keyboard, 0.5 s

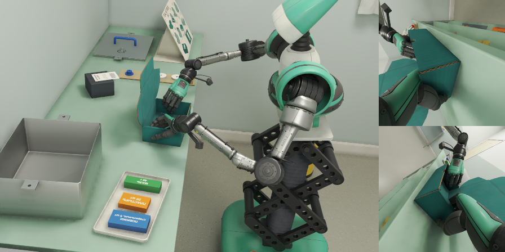R -7 964 1678, -42 90 -10, -14 -18 -97, 4, tips 16 39 122, 21 58 124, 4 59 124, -13 60 122, -28 63 110. L -67 966 1456, -80 59 4, -14 -12 -98, 4, tips 14 -34 124, 20 -54 125, 4 -53 125, -12 -52 121, -27 -51 109. Base. Camera 1814, 4 53 85, 100 -7 0

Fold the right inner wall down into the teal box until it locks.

R> a16 r2 w5 i9 e2 j16 x4 thumb -2 -9 4 index -1 4 2 middle 0 4 1 little 1 1 1 L> x4 thumb -1 7 3 index 0 -3 1 middle 0 -1 1 ring 0 -1 1 little 0 -1 0
